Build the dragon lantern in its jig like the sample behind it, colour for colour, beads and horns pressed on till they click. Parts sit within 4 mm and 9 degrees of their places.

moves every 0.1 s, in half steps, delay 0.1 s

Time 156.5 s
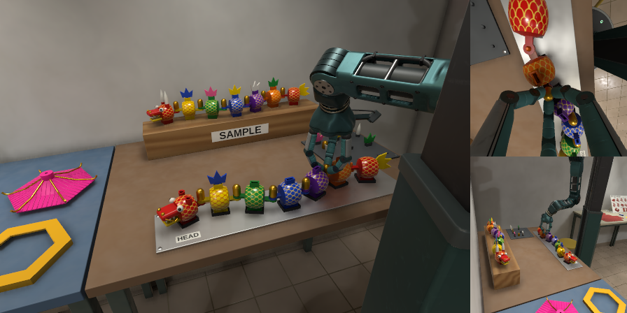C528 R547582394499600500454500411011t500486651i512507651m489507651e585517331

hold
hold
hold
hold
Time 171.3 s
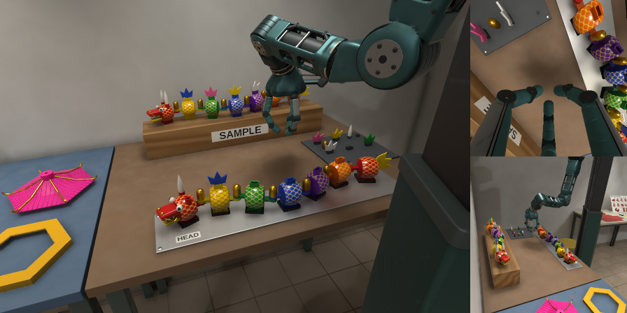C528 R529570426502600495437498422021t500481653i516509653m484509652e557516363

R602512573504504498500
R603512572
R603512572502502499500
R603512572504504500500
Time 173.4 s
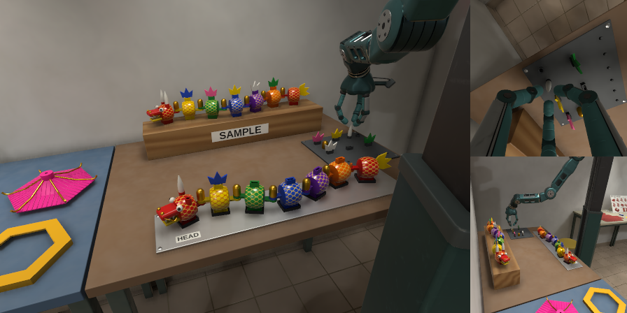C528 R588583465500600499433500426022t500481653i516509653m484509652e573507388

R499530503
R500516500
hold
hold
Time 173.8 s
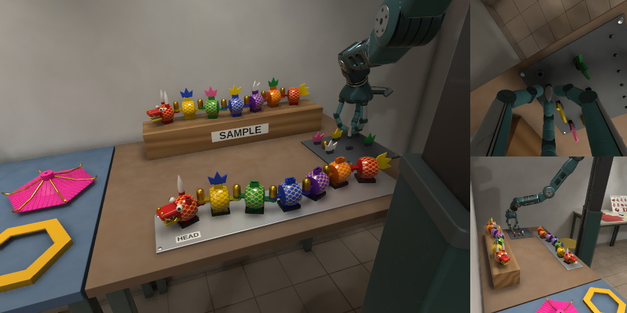C528 R588589465500600500433500426022t500481653i516509653m484509652e574506391

hold
Rt500503500i497498500m502499500
Rt500505500i495497500m504498500
Rt500505500
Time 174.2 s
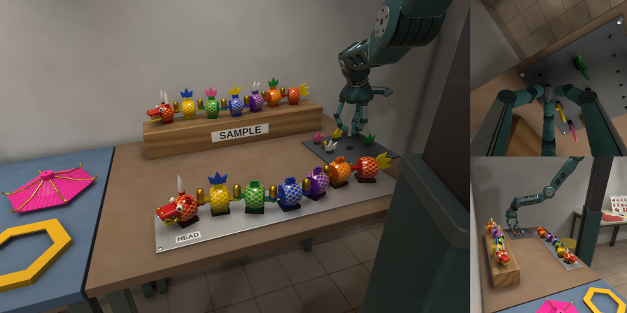C528 R588589465500600500433500426019t500482653i515509653m484509652e574506391

Rt500505500i495497499m504498500
Rt500505500i495497499m504498500
Rt500505500i495497500m504498500
Rt500505500m504498500
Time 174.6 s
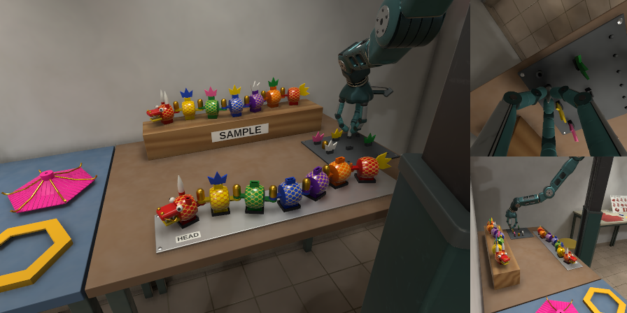C528 R588589465500600500433500426008t500488653i510506653m488507653e574506391

Rt500505497i494497496m506497496
Rt500512492i484491488m516491489
Rt500519487i476486480m524486481
Rt500520487i475486480m525486481
Ri476486482
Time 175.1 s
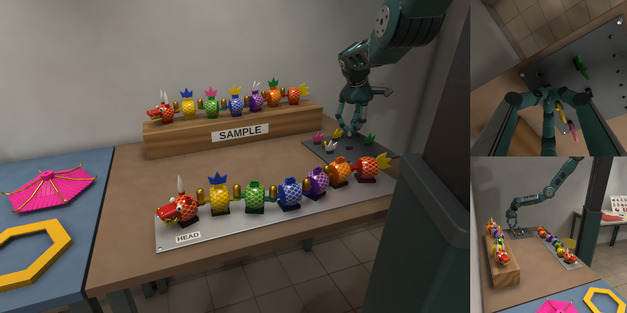C528 R588589465500600500433500426004t500490652i508505651m490506652e574506391

Rt500519489
hold
hold
R501480502
R497460497499500498500
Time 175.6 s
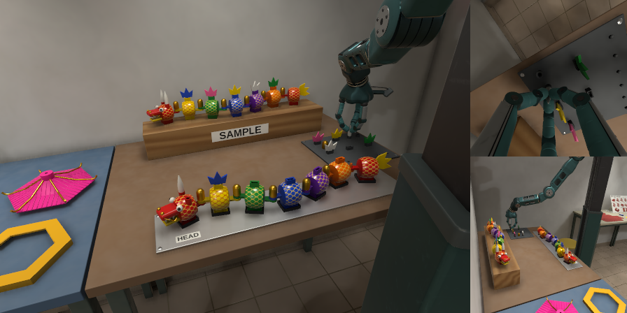C528 R588588465500600500433500426003t500490652i508504651m490506651e574506391

R485456478498500496500
R469462457498498494500
R441466440498496494500
R414468429498494496500
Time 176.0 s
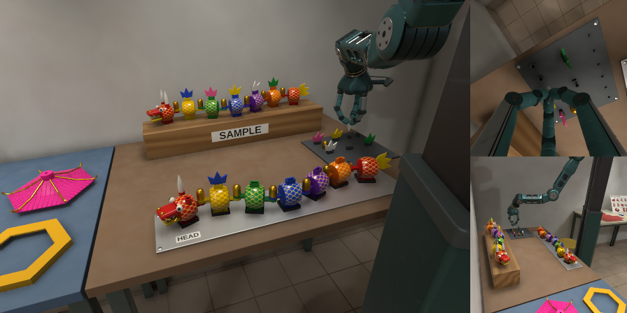C528 R584579459503600499434501425003t500490652i508504651m490506651e572510383

R400472427497492499500
R397478430497492499500
R394480433498494501500
R394482433498494501500
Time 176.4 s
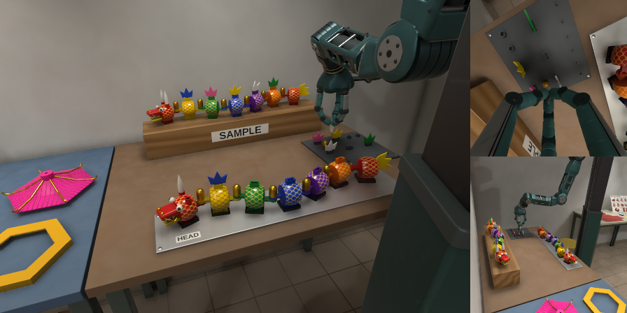C528 R563573444505600499438502422003t500490652i508504651m490506651e566516368

R394482431498494501500
R394482431499492503500
R394482431499492503500
R394484431499492503500
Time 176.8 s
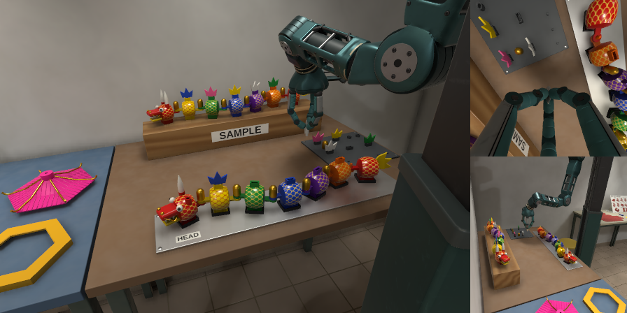C528 R540569429504600499442502418003t500490652i508504651m490506651e563517360

R394484431499494503500
R394482431500494504500
R395482429500492504500
R397482428499492503500
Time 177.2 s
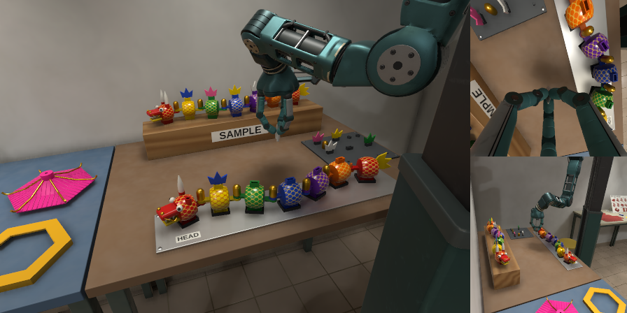C528 R518565414503600500447502416003t500490652i508504651m490506651e558517358

R396484426499492503500
R396484426500494504500
R401488422499494503500
R404490419499492503500
